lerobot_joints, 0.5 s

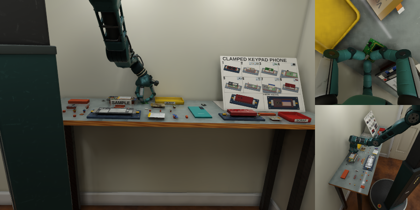R joints -45 35 51 -39 -73 -105, 488 313 0, 0 0 -100, -92 39 0, 14, tips 0 -15 137, 13 8 137, -13 8 137. Torso joints 669. Base. Camera -186 -543 296, 65 71 -28, 75 -67 3
{"j1.pos": -44.9, "j2.pos": 34.8, "j3.pos": 51.2, "j4.pos": -38.8, "j5.pos": -72.6, "j6.pos": -104.8, "grip.pos": 9, "thumb_x.pos": 0.0, "thumb_y.pos": -15.0, "thumb_z.pos": 136.6, "index_x.pos": 13.1, "index_y.pos": 7.6, "index_z.pos": 137.0, "middle_x.pos": -13.1, "middle_y.pos": 7.6, "middle_z.pos": 136.9, "t1.pos": 669.0, "forward.pos": 0.0, "left.pos": 0.0, "turn_left.pos": 0.0}

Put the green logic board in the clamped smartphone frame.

{"j1.pos": -44.8, "j2.pos": 35.1, "j3.pos": 50.5, "j4.pos": -38.8, "j5.pos": -72.3, "j6.pos": -104.6, "grip.pos": 0, "thumb_x.pos": 0.0, "thumb_y.pos": -11.2, "thumb_z.pos": 135.7, "index_x.pos": 8.2, "index_y.pos": 4.9, "index_z.pos": 135.6, "middle_x.pos": -8.4, "middle_y.pos": 5.0, "middle_z.pos": 135.4, "t1.pos": 669.0, "forward.pos": -0.2, "left.pos": 0.0, "turn_left.pos": 0.0}
